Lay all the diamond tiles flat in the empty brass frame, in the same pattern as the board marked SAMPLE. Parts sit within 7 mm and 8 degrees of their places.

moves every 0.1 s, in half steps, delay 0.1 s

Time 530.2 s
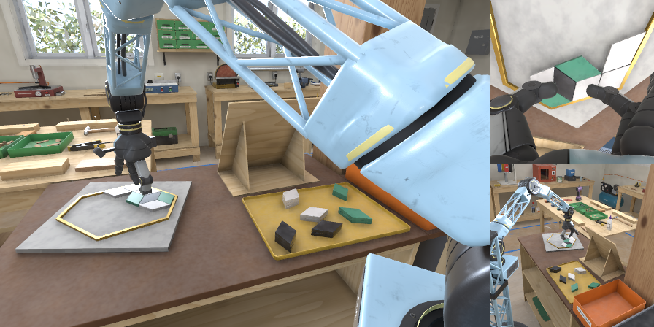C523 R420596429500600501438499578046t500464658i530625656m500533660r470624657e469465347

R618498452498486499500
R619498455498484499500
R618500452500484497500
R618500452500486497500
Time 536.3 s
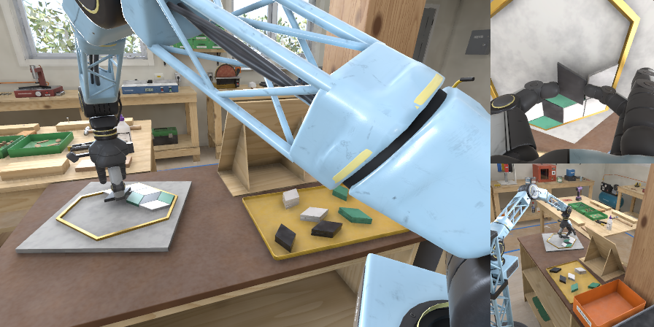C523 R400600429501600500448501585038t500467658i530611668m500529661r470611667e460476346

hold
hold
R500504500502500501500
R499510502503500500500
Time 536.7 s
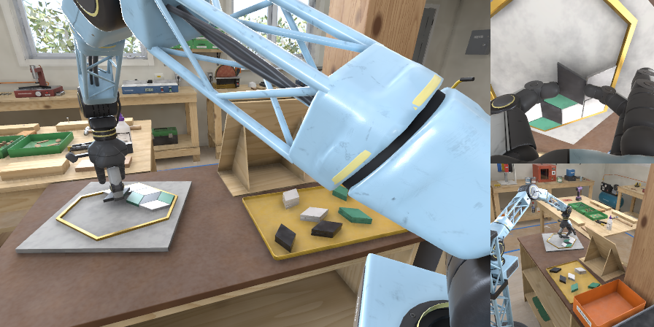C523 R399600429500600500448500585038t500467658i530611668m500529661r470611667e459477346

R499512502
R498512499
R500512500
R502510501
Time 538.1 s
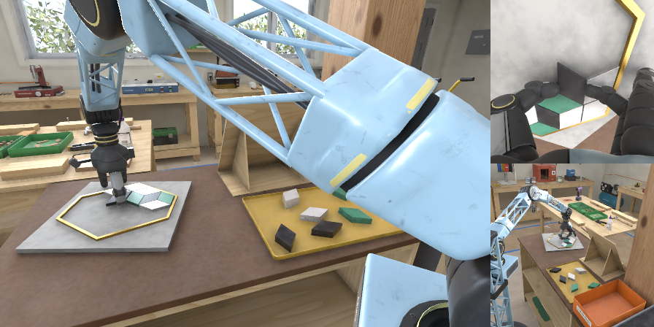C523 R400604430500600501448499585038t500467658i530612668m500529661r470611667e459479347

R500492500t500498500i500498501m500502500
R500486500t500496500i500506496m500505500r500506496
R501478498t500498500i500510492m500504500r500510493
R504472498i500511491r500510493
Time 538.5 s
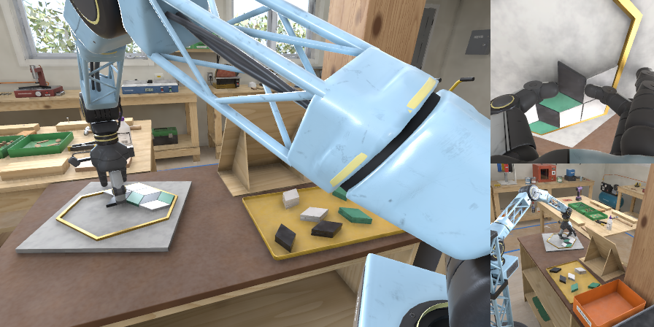C523 R400603430500600501448499585042t500466658i530611668m500531661r470612667e459479347

R514470495i500508493r500508494
R528470488500498500500i500505496r500505496
R550476479i500503497
R571484470500498500500r500501499
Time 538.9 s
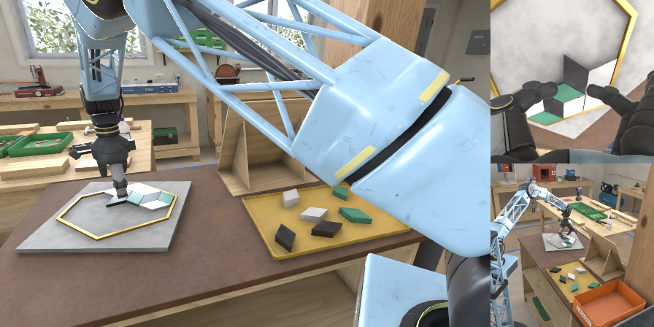C523 R402598429500600501448499585046t500464658i530622659m500533661r470623659e461473345

R592492465500496500500r500501499
R604496462498496499500i500505496
R610498461498496499500i500505496
R614498462498496499500e548442481
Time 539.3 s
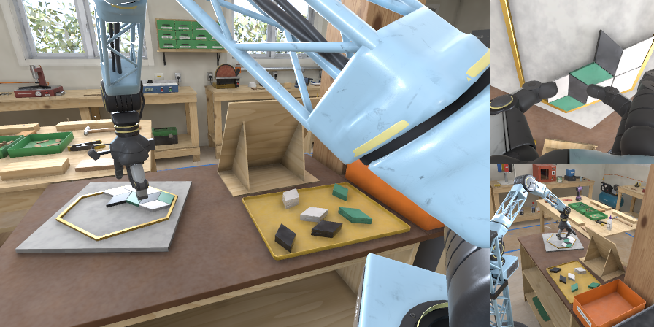C523 R422595421500600502445498584046t500464658i530620661m500534661r470624657e471458340

R615498464498494499500
R612500465
R612500468500496497500
R615500470500496497500
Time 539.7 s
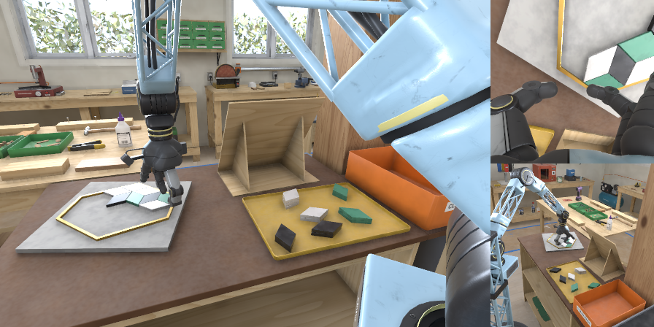C523 R446595413499600501442498582046t500464658i530625657m500534661r470625657e482445337

R614498472498496499500
R616500473498494499500
R616500475
R615500477497496498500
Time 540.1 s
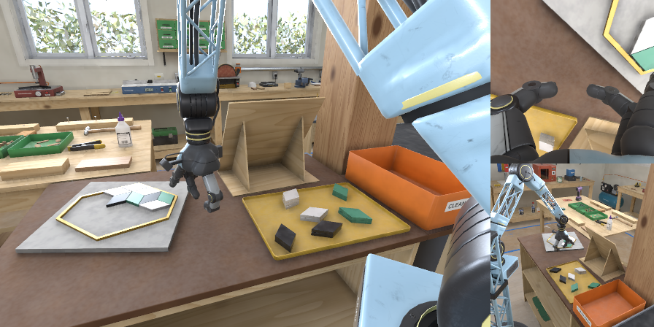C523 R471595406499600501439498579046t500464658i530625657m500534661r470625657e496436336

R617500478497496498500
R617500481500496497500
R617500481501496498500
R618500484498496499500
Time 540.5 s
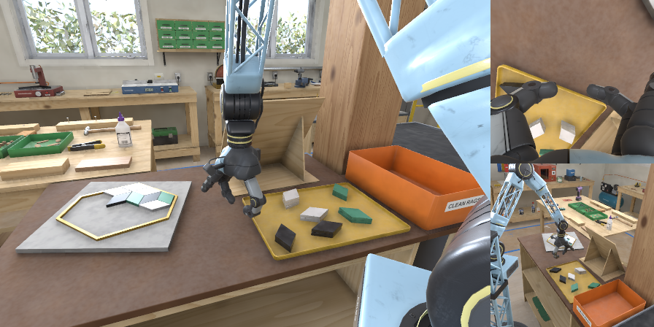C523 R497595401500600501436499577046t500464658i530625657m500534661r470625657e510430336

R618500487498496499500e553486506
R617500488498496499500
R617502488500496497500
R617508491500496497500
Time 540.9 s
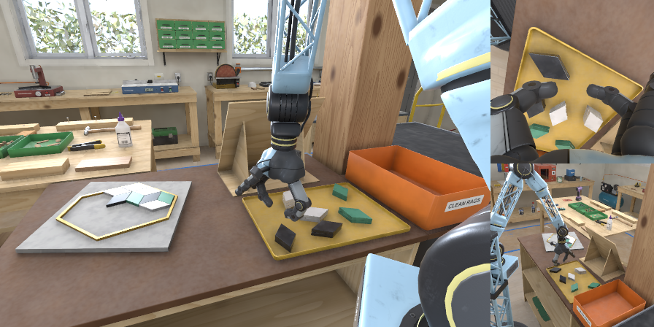C523 R522595397499600500434499575046t500464658i530625657m500534661r470625657e523426338

R606514493498496499500
R592516495500496500500
R570514496
R548510498500498497500
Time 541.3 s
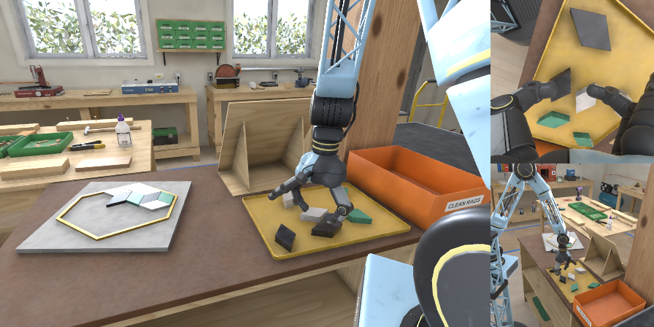C523 R545597395499600500431499573046t500464658i530625657m500534661r470625657e536426342

R523506499
hold
hold
hold
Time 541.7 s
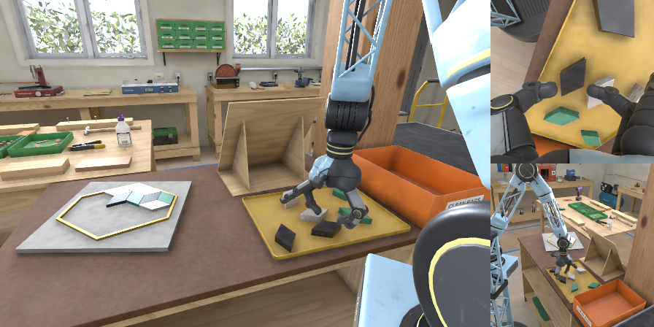C523 R552599395500600500430500572046t500464658i530625657m500534661r470625657e539427344

hold
R500512500500496500500
R500522500500494500500
R500528500500494500500
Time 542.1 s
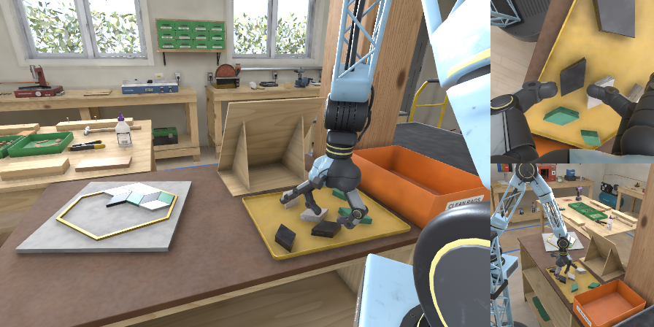C523 R552600395500600500430500571046t500464658i530625657m500534661r470625657e539427345

R500526500m500498499
R500518500502498501500t500503499m500494499
R500510500
Rm500495500
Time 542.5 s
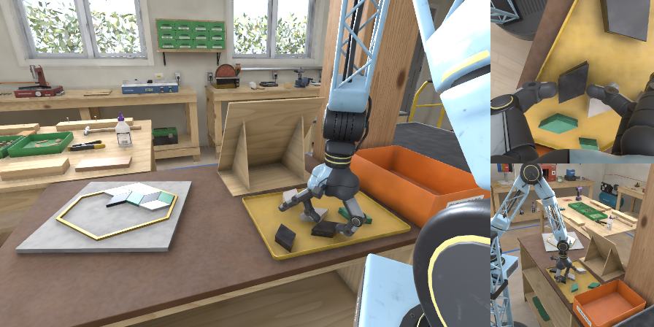C523 R552605395500600500428500569044t500465658i530625657m500532660r470625657e540430350

Rt500505500m500500501
Rt500502500m500499500r500499501
Ri500497503m500497499r500495504
Ri500495505r500494505
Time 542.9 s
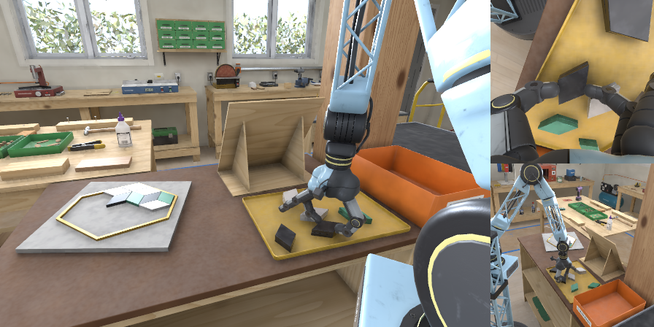C523 R552605395500600501427499569038t500467658i530625657m500529660r470624657e541430350

Rt500502499i500494505r500493506
Ri500495504m500496499r500492506
R500494500
R497484500
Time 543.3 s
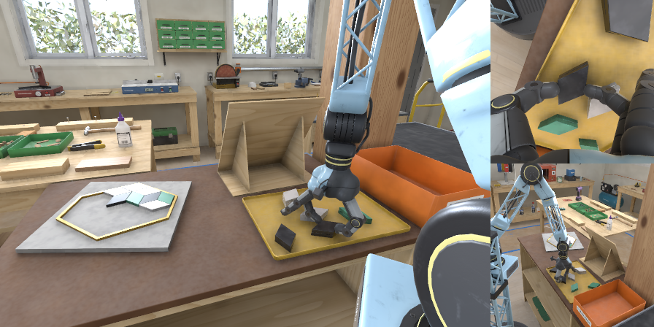C523 R552605395500600500427500569038t500467658i530615665m500529660r470615665e540430350

R484472501500496500500i500502498r500497502
R469464502500494500500
R446462506500490500500
R424468509498486499500
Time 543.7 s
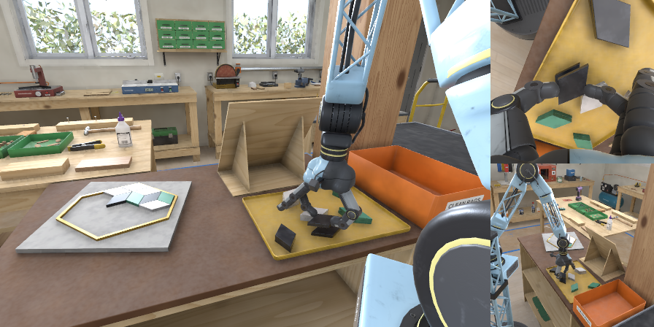C523 R547599395500600501425499567038t500467658i530612667m500529660r470612667e538427345

R405482513498482499500
R389496514500478500500
R383500515500476500500
R383500515500478500500
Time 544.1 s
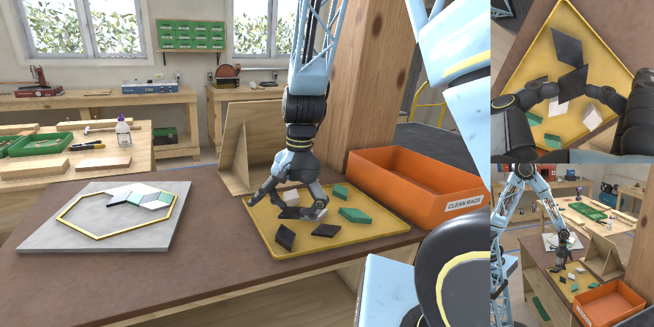C523 R526596398500600500416500555038t500467658i530611668m500529660r470611667e528426340

R382498513500478503500e445514497
R385500513500478503500e447516499
R385500513500478500500e452518502
R383498515500478500500e453518503
